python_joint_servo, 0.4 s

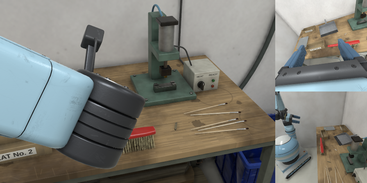R joints 118 6 -2 123 77 73 64, 99 -524 1160, 76 -54 -36, -62 -76 -18, 94. Camera -240 -218 1424, 46 -72 -53, -85 -53 -2
arm.servo_j([2.062, 0.111, -0.029, 2.153, 1.342, 1.269, 1.121])
arm.gripper.move(0.094)

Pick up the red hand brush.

arm.servo_j([1.909, 0.256, 0.007, 1.922, 0.958, 1.139, 1.247])
